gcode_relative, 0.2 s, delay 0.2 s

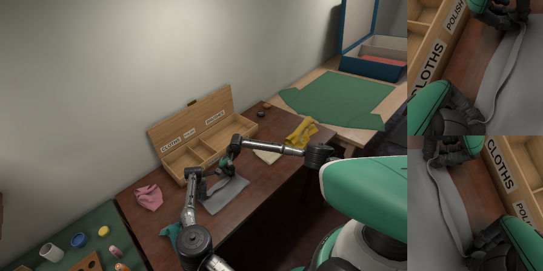R 613 -108 825, -29 -20 -94, 78 51 -35, 0, tips 14 41 124, 21 55 126, 4 53 126, -12 53 122, -28 54 110. L 615 77 820, -31 20 -93, -78 50 37, 0, tips 16 -39 125, 20 -52 126, 4 -51 125, -12 -52 122, -29 -54 109. Base. Camera 97 329 1692, 65 -40 -65, -62 -77 -15

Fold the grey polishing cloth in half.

T1 G91 G1 X6.8 Y0.7 Z-0.6 A1.3 B-1.9 C0.0 S11.1
T1 M100 (thumb) 0.1 -1.1 -0.2
T1 M100 (index) 0.0 1.0 -0.2
T1 M100 (middle) 0.1 1.2 -0.2
T1 M100 (ring) 0.0 3.4 0.0
T1 M100 (little) 1.0 2.2 -0.2
T2 G91 G1 X7.2 Y-0.1 Z0.0 A-1.3 B-1.9 C0.1 S9.6
T2 M100 (thumb) 0.5 3.1 -0.2
T2 M100 (index) -0.1 -2.3 -0.3
T2 M100 (middle) 0.0 -3.8 0.0
T2 M100 (ring) 0.0 -3.9 -0.3
T2 M100 (little) 0.0 -4.0 0.0
